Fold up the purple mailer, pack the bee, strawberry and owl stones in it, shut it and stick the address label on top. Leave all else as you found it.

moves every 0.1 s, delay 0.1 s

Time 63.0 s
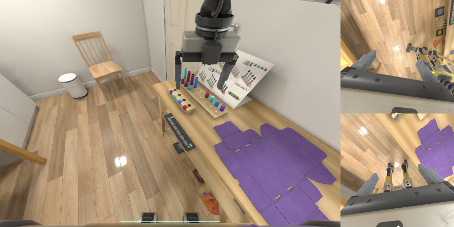C549 R520550319500600500600500500110e588502294 L372539281500600500600500500110e387487210 E500549

B502500498
hold
B500500499
B500500498
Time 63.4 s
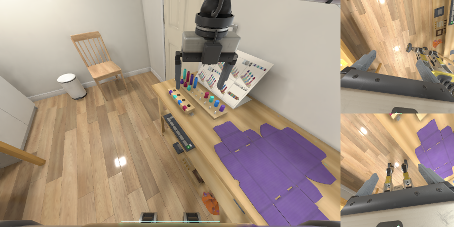C549 R520550319500600500600500500110e588502294 L372539281500600500600500500110e387487211 E500549

B500500495
B500500492
B500500489
B500500487
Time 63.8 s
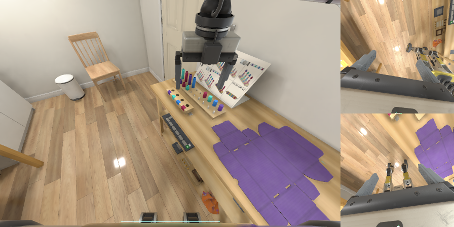C549 R520550319500600500600500500110e587502294 L372539281500600500600500500110e387487210 E500549

B500500486
B500500485
B500500484
B500500483
